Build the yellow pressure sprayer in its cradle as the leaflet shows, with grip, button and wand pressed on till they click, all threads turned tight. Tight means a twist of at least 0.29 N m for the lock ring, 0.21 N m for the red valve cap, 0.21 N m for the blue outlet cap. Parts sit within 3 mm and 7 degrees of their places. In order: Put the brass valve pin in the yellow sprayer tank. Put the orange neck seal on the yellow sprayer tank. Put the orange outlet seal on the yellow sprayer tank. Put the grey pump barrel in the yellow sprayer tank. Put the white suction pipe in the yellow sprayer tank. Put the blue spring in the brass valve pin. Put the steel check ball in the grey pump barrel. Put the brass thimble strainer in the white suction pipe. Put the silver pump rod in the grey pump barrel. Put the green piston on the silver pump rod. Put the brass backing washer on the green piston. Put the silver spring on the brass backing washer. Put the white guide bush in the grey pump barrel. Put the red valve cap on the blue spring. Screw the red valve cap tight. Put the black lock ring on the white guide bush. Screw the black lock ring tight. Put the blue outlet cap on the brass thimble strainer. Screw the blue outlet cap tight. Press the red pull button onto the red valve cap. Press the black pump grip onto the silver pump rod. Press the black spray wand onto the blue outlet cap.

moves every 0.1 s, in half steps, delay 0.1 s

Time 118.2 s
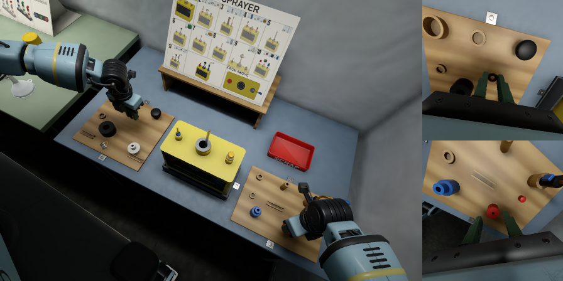C562 R575677276500600500595500532045e574592204 L437676375500600500590500455021e367595359

L565434459
L565434459
L568434459
L568434459e564466501
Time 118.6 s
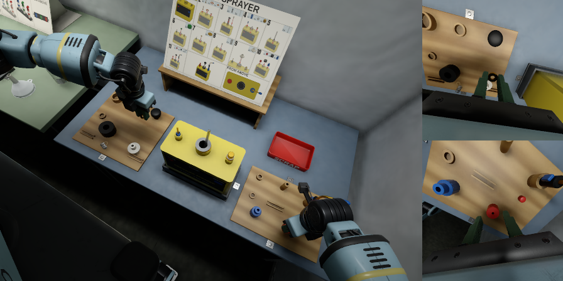C562 R575677276500600500595500532045e574592204 L452661366500600500590500455021e377590361

L567434460e561462498
L567434460
L565436459
L568432459
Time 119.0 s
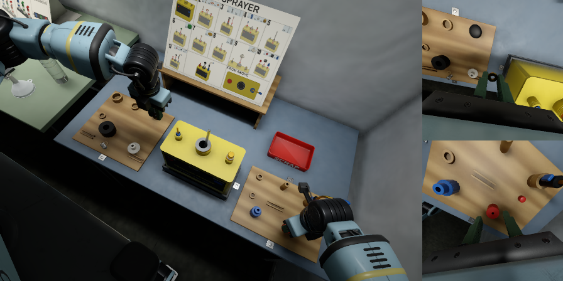C562 R575677276500600500595500532045e574592204 L466647357500600500590500456021e390582360

L568434459
L568434459
L567434460
L567434460
